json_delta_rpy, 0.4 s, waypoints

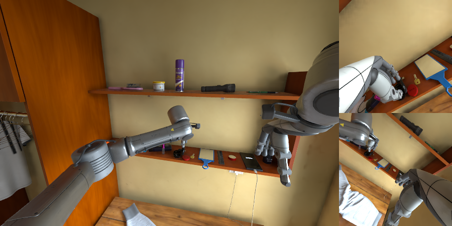R 521 -156 238, 0 0 -100, 100 0 0, 104, tips 9 -10 133, 25 112 135, 7 113 135, -11 113 131. L 838 117 109, 14 1 -99, -99 -4 -14, 25, tips 15 -26 134, 26 -67 136, 6 -67 136, -11 -43 72. Camera 148 22 459, 94 24 -25, 25 -97 0

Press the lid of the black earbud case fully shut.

{"right": {"position": {"x": -0.2, "y": -0.7, "z": -0.1}, "rotation": {"roll": 0.1, "pitch": -0.1, "yaw": 0.0}}, "left": {"position": {"x": 47.9, "y": -32.2, "z": -17.4}, "rotation": {"roll": 0.3, "pitch": -2.9, "yaw": 0.4}, "grip": 0.04, "thumb": {"thumb_x": 2.1, "thumb_y": -16.9, "thumb_z": -3.0}, "index": {"index_x": -1.0, "index_y": 11.3, "index_z": -2.0}, "middle": {"middle_x": 0.0, "middle_y": 10.6, "middle_z": -3.0}, "ring": {"ring_x": 0.0, "ring_y": 0.0, "ring_z": -2.0}}}
